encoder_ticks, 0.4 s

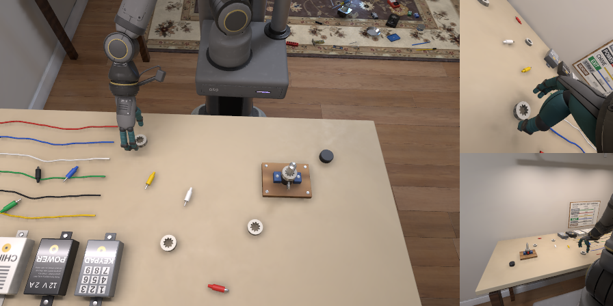R joints 73 12 29 124 48 23 -81, 397 -225 41, 0 0 -100, 100 -9 0, 60, tips 12 3 104, 20 76 105, 5 75 105. Torso joints 470. Base. Camera 786 17 677, -48 0 -88, -4 100 2
2874,2180,2383,3462,2591,2314,1128,60,12,3,104,20,76,105,5,75,105,470,0,0,2048

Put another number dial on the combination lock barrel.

2879,2190,2389,3468,2605,2302,1108,56,12,8,104,20,73,105,5,72,105,470,0,0,2048
